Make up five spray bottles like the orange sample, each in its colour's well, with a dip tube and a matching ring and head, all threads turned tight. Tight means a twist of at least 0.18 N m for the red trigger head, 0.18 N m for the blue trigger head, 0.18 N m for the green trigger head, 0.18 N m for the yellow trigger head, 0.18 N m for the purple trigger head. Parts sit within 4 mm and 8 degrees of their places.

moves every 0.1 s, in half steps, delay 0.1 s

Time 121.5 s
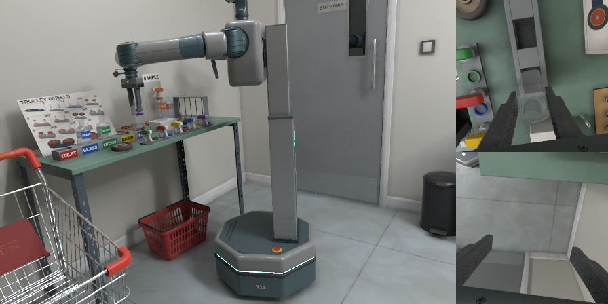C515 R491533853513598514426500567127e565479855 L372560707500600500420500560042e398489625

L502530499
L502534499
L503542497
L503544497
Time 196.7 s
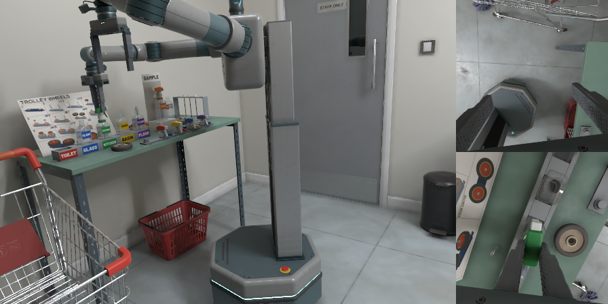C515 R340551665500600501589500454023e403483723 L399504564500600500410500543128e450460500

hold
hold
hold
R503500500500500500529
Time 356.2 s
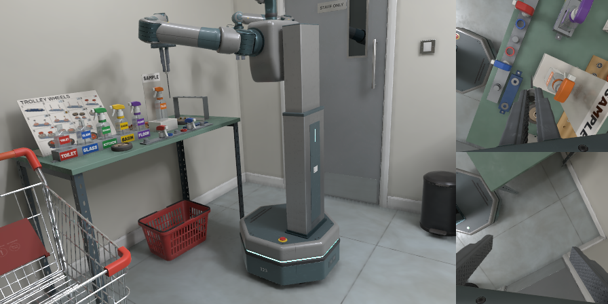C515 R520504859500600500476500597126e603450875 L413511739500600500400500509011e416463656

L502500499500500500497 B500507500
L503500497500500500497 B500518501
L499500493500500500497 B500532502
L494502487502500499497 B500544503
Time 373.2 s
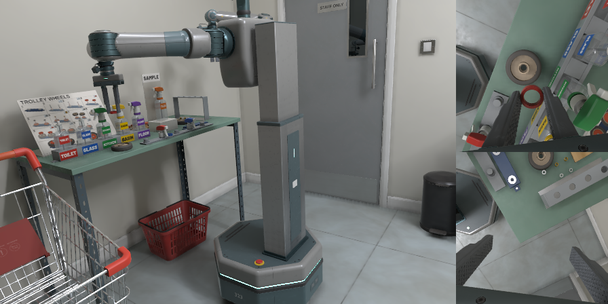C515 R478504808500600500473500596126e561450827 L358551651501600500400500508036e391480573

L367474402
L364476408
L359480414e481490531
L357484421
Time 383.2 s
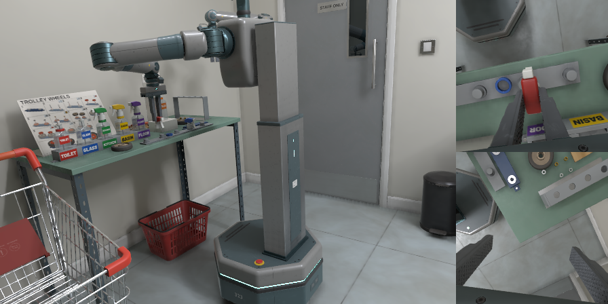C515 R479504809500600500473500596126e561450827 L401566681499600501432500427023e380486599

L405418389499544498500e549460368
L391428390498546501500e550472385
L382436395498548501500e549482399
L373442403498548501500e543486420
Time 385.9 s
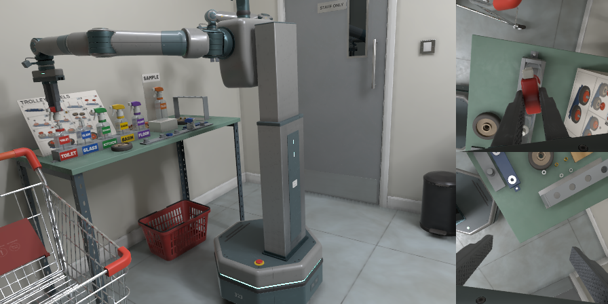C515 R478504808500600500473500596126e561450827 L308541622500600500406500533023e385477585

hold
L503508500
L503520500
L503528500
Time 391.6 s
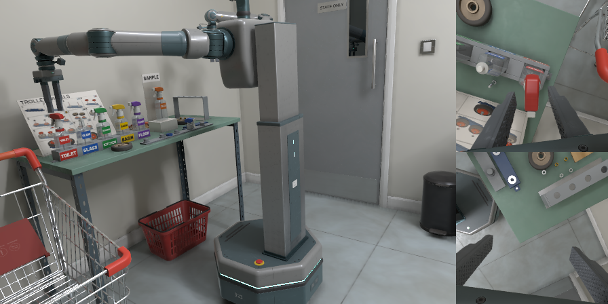C515 R478504808500600500473500596126e561450827 L308541623500600500504500400052e385476585

L504498499500344500500
L504498499500344500500
L504498499500344500500
L503496500500344500500
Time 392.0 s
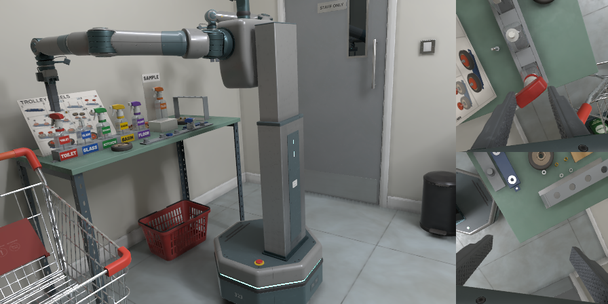C515 R478504808500600500473500596126e561450827 L308541623500600500578500438052e385477584

L503496500500344500500
L503498500500344500500e496494508
L503502500500352500500
L503510500500368500500
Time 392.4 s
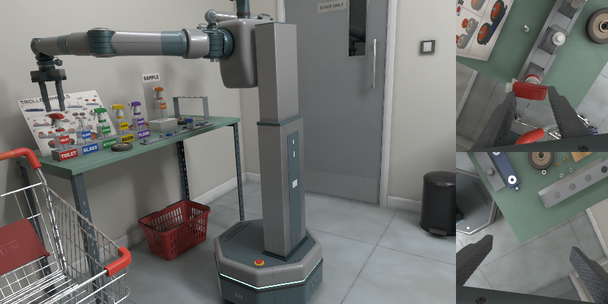C515 R478504808500600500473500596126e561450827 L308541623500600500598500519052e385476584

L503524500500396500500
L503542500500428500500
L503544500500458500500
L504532499
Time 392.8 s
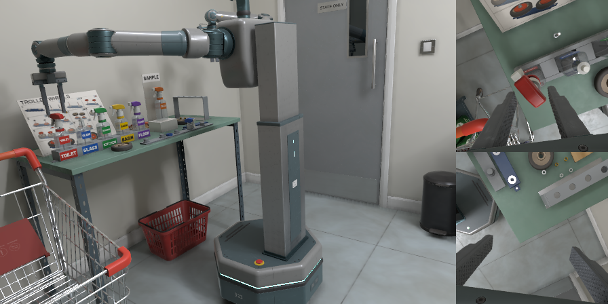C515 R478504808500600500473500596126e561450827 L308545623500600500575500566052e385477584

L504514499500492500460
L504502499500498500460
L503498500500500500467
hold
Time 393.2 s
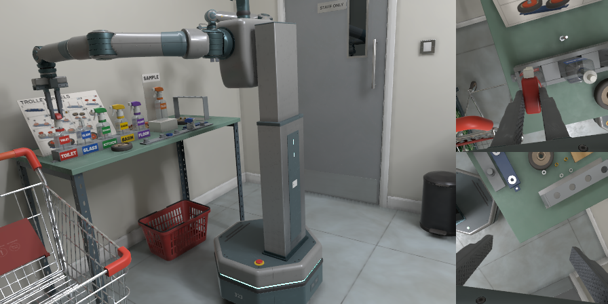C515 R478504808500600500473500596126e561450827 L308549622500600500569500572023e385479584

L503498500500514500500
L503498500500538500500
L503498500500572500500
L503498500500606500500
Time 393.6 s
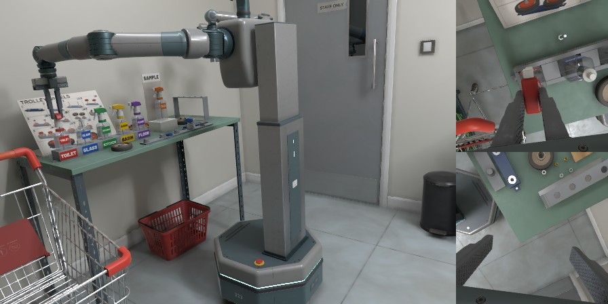C515 R478504808500600500473500596126e561450827 L308549623500600500577500564023e385479585

L503498500500630500500
L503498500500642500500
L503498500500648500500e498496507
L503498500501650502500
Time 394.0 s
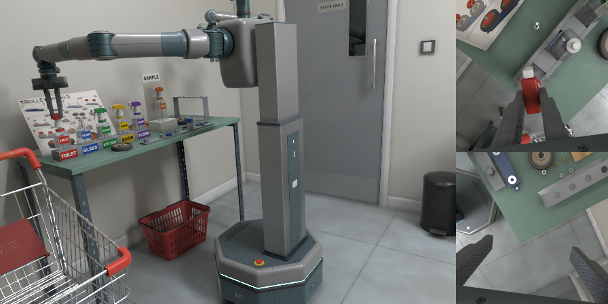C515 R478504808500600500473500596126e561450827 L308549623500600500599500510023e385480585

L503498500501650502500
L503498500500650500500
L503498500500650500500
L503498500500652500500
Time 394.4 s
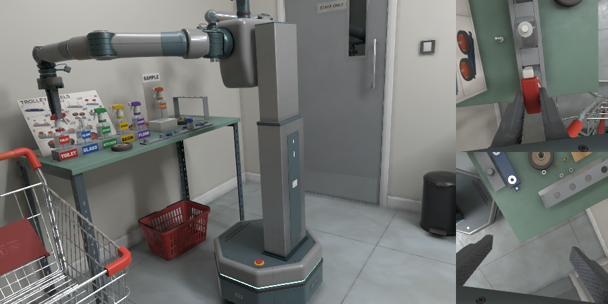C515 R478504808500600500473500596126e561450827 L308549622500600500568500426023e385479585

L503498500501652502500
L503498500501652502500
L503498500501650502500
L501498502500650500500e499496508
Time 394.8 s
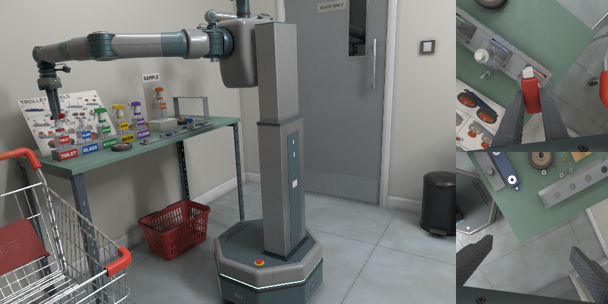C515 R478504808500600500473500596126e561450827 L308549622500600500490500400023e385480584

L501498502500650500500
L501498502501652502500
L503498500501652502500
L503498500501652502500
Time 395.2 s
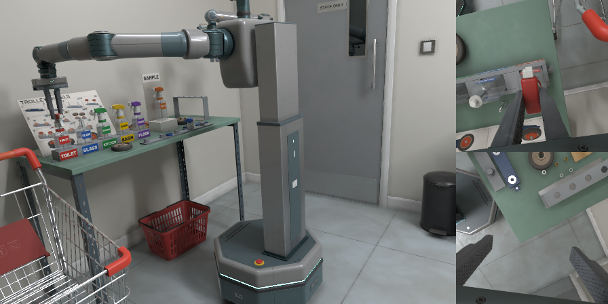C515 R478504808500600500473500596126e561450827 L308549622500600500420500440023e385480585

L503498500501650502500
L501498502501650502500
L501498502501650502500
L501498502500652500500e498500507
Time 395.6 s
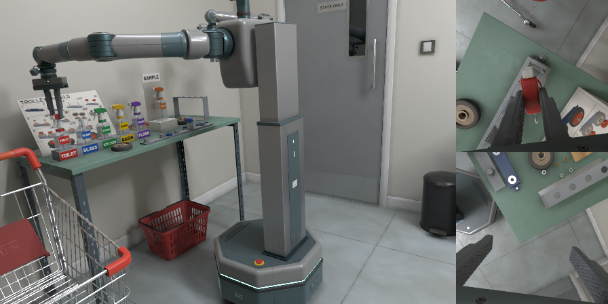C515 R478504808500600500473500596126e561450827 L308550622500600500400500509023e385481584

L501498502501652502500
L503498500501652502500
L503498500501650502500
L503498500501650502500
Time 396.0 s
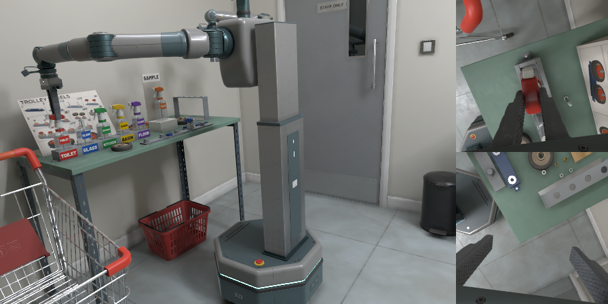C515 R478504808500600500473500596126e561450827 L308550622500600500448500586023e385481584

Re496502501 L501498502500640500500e496498508
L501498502500620500500
L501498502500588500500
L503498500501552502500
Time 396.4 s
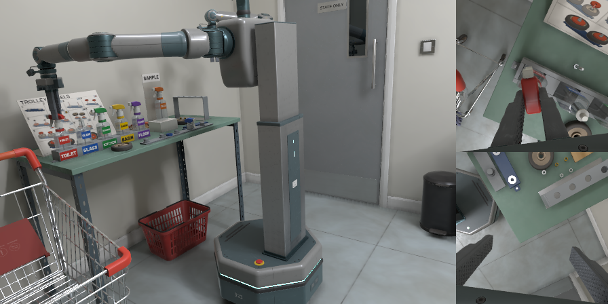C515 R478504808500600500473500596126e561450827 L308550622500600500520500598023e385480585

hold
hold
hold
hold
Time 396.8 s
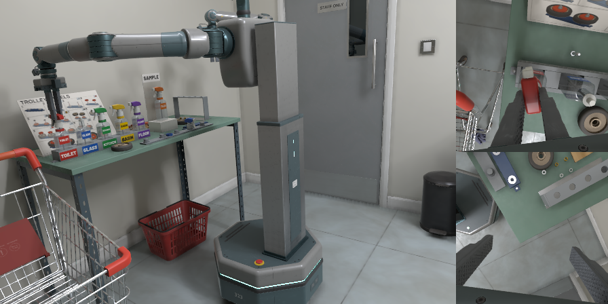C515 R478504808500600500473500596126e561450827 L308550622500600500535500594023e385481584

L501498502500500500529
hold
hold
hold
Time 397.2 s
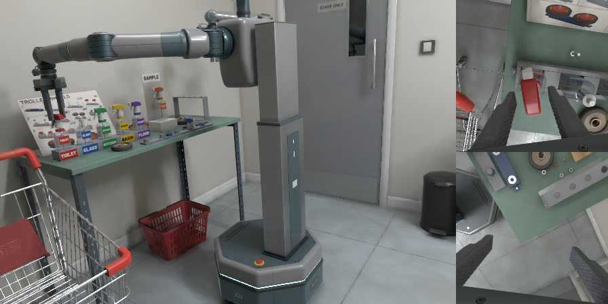C515 R478504808500600500473500596126e561450827 L308550623500600500535500594052e385481585

L504492499
L504474499500492500500
L504456499500480500500
L503452500500454500500
L503458500500428500500
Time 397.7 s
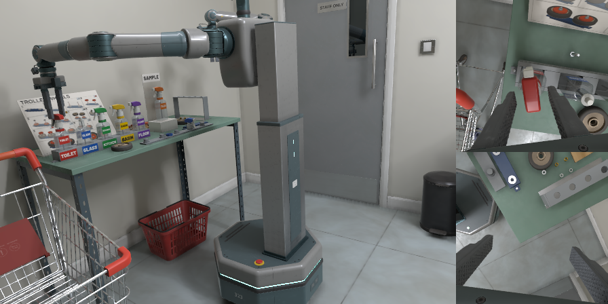C515 R478504808500600500473500596126e561450827 L308547623500600500531500595052e385480584

L503472500500396500500
L503484500500370500500
L503494500500354500500e498496507
L503498500500348500500
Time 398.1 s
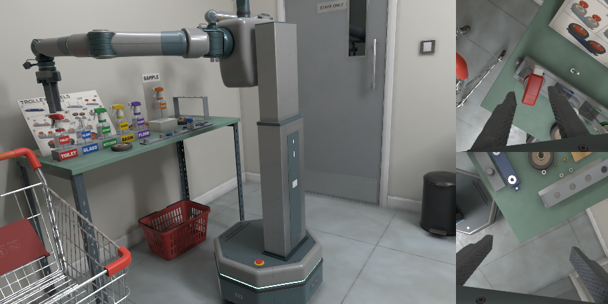C515 R478504808500600500473500596126e561450827 L308542623500600500482500598052e385478585

L503498500500346500500
L504498499500344500500
L504498499500344500500
L503496500501344502500e498496504
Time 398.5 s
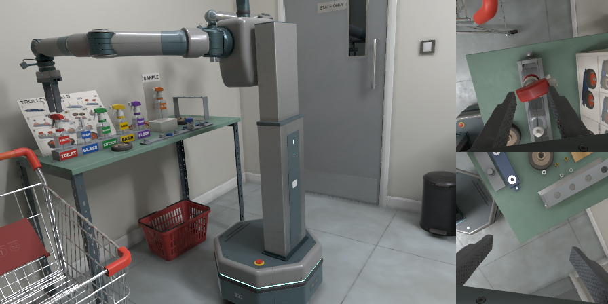C515 R478504808500600500473500596126e561450827 L308542623500600500409500542052e385478585

L503496500501344502500
L503496500501344502500
L504496499500344500500
L503498500500344500500
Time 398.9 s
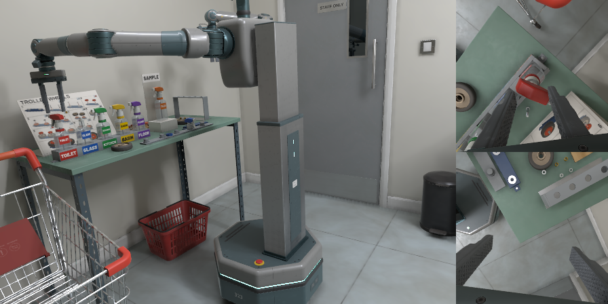C515 R478504808500600500473500596126e561450827 L308542623500600500405500469052e385477584

L503498500500344500500
L503498500500344500500
L503496500500344500500e498496507
L503496500500344500500
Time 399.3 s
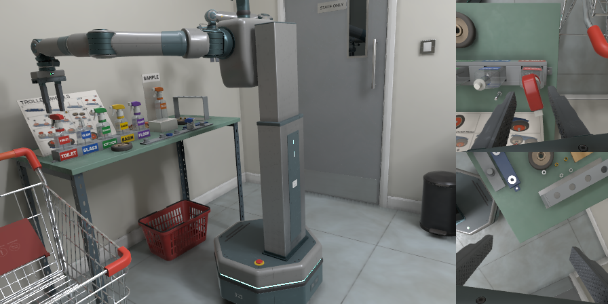C515 R478504808500600500473500596126e561450827 L308542623500600500472500404052e385478585

L503496500500344500500
L504498499500344500500
L503498500500344500500
L503498500500344500500e499498506
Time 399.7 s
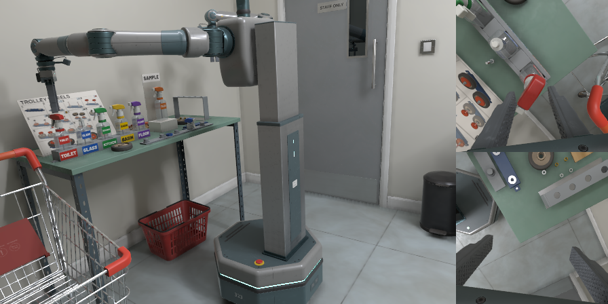C515 R478504808500600500473500596126e561450827 L308542623500600500545500411052e385477585

L503498500500344500500
L503496500500344500500
L504496499500344500500
L504498499500346500500
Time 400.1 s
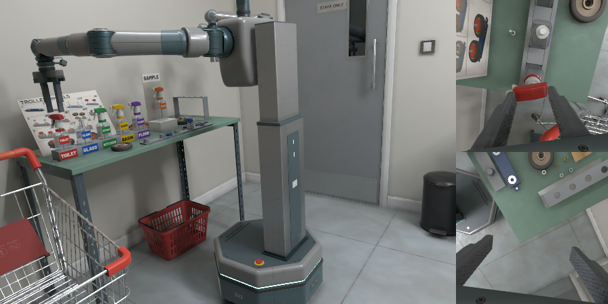C515 R478504808500600500473500596126e561450827 L308542623500600500597500476052e385477585

L504506499500360500500e498496507
L503516500500382500500
L503532500500414500500
L503544500500444500500
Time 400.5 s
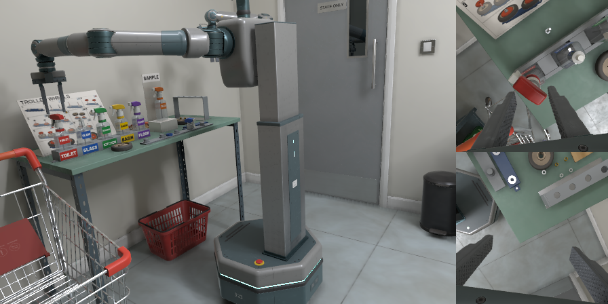C515 R478504808500600500473500596126e561450827 L308544622500600500582500558052e385477584

L503538500500468500500
L503524500500486500460
L503508500500494500460
L503500500501500502460
